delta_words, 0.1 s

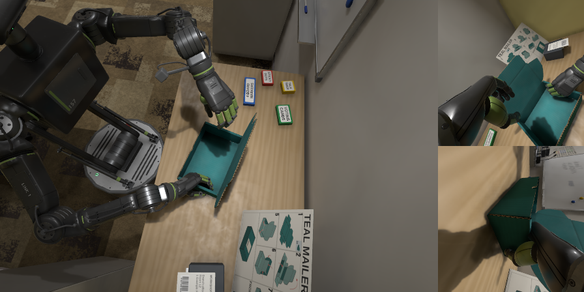R -19 862 165, 66 69 -29, 40 0 92, 3, tips 17 43 123, 20 61 124, 4 61 125, -12 61 121, -28 61 109. L 15 621 336, 9 99 -13, -62 15 77, 35, tips 15 -21 125, 21 -71 125, 4 -72 125, -12 -72 121, -28 -74 109. Base. Camera 1689, 4 93 37, 100 -4 0

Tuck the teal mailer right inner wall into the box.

R down 12 near 1 tipnear 1 tipright 1 close 3t503535479i500484493m500489495r501495498l500499500 L right 23 up 29 near 34 ccw 16 open 1t500500500m500500500r500500500l500500500 B500500500
